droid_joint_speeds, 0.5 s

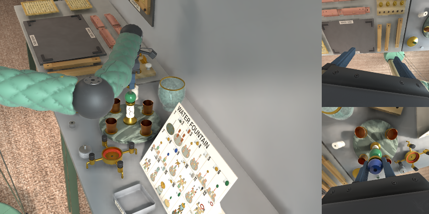R joints 92 21 -96 100 -90 84 -110, 733 79 213, 0 0 -100, 14 -99 0, 37. L joints -31 87 59 115 100 -116 25, 519 636 477, 0 0 -100, 0 -100 0, 110. Torso joints 720. Base. Camera 631 -1426 1185, 12 80 -58, 99 -11 5

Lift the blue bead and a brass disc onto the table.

[0.10, 0.02, 0.05, 0.16, 0.10, 0.06, 0.08, 0.75, 0.00, 0.01, 0.00, -0.01, 0.01, 0.00, 0.00, 0.00, -0.006, 0.000, 0.000, 0.000]
